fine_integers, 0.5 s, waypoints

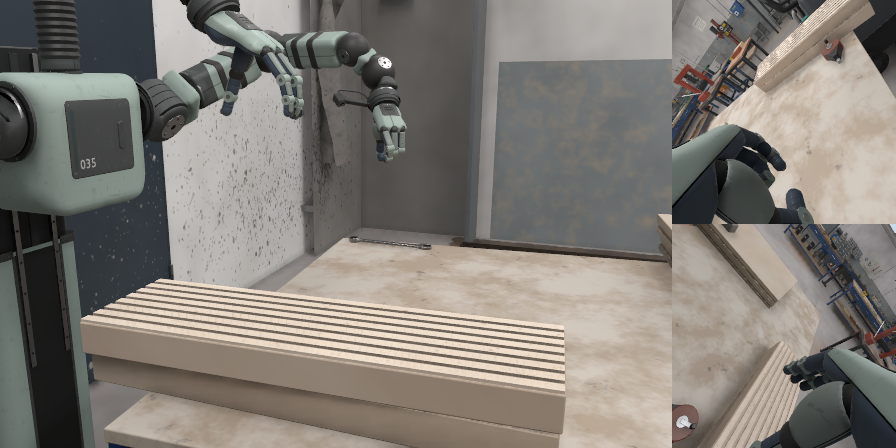R 520 -131 1116, 0 0 -100, 100 0 0, 81, tips 13 -10 103, 18 89 104, 3 90 105, -11 90 102. L 524 324 990, 1 -5 -100, -59 81 -5, 13, tips 14 -21 90, 14 -56 91, 5 -37 62, -8 -34 55. Camera 913 -799 1152, -39 89 -23, 92 40 -1
51987,-13083,111612,-22210,-22215,33,8060,1251,-1033,10330,1776,8897,10428,329,8961,10529,-1056,8988,10219,52421,32371,99022,9650,-29802,860,1251,1376,-2148,9007,1441,-5644,9068,535,-3673,6179,-818,-3413,5519

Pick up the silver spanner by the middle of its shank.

51995,-13124,111598,-22209,-22211,17,8060,1251,-1032,10330,1776,8897,10428,329,8961,10529,-1056,8988,10219,52580,36279,84845,1148,-31300,1210,1593,1376,-1914,9088,1365,-5938,9194,535,-3619,6257,-869,-3413,5565
